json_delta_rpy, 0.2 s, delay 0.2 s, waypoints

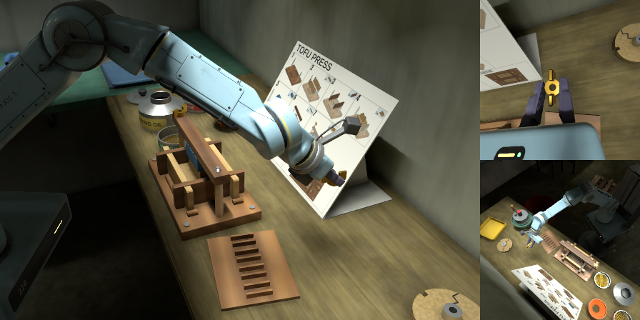R 789 62 187, 65 30 -70, 41 -91 0, 22. Camera 644 -637 669, -4 84 -54, 100 5 0

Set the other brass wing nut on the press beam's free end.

{"arm": {"position": {"x": -48.3, "y": 21.0, "z": 3.3}, "rotation": {"roll": 0.0, "pitch": 0.0, "yaw": 9.5}, "grip": 0.00}}
